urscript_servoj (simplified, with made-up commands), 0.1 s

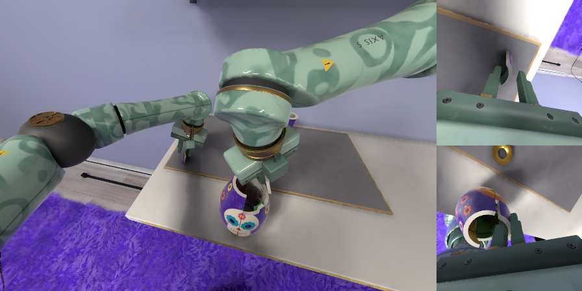R joints 129 25 -98 129 -113 120 39, 366 -127 191, 13 -31 -94, 31 -89 33, 7. L joints 101 4 -100 62 118 -114 82, 601 71 46, 8 31 -95, 25 92 32, 30. Torso joints 241. Base. Camera 191 -9 463, 71 -8 -70, -11 -99 0
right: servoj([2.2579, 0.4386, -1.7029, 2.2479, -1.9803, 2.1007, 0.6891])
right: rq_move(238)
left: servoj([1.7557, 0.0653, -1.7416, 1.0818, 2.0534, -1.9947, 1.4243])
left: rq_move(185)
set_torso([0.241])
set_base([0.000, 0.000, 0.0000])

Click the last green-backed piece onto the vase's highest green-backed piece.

right: servoj([2.2273, 0.4301, -1.7162, 2.2616, -2.0037, 2.0814, 0.7235])
right: rq_move(255)
left: servoj([1.7332, 0.0737, -1.7437, 1.0814, 2.0193, -1.9701, 1.4082])
set_base([0.000, 0.000, 0.0005])
